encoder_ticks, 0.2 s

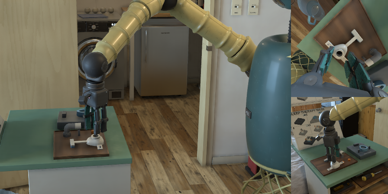R joints 128 6 46 87 -48 -67 18, 781 58 81, 1 -10 -99, 59 -80 9, 42. Torso joints 483. Camera 793 1699 683, -11 -95 -29, -99 11 1
3505,2118,2568,3034,1504,1287,2255,42,483

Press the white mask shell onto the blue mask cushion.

3505,2116,2562,3044,1495,1305,2261,42,483
